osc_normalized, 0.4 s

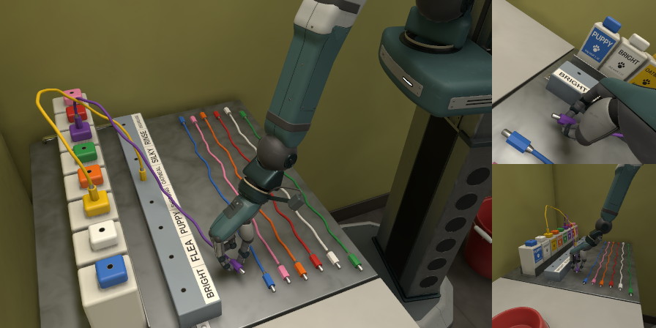R 565 334 36, -6 21 -98, 97 25 -1, 1, tips 15 36 123, 20 59 125, 7 45 64. Base. Camera 636 862 726, -13 -76 -64, -99 16 1

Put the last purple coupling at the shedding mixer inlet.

[0.034, -0.183, 0.200, -0.120, -0.248, 0.203, 1.00, 0.000, 0.000, 0.000, 0.005, -0.008, -0.008, 0.000, -0.001, -0.010, 0.000, 0.000, 0.000]
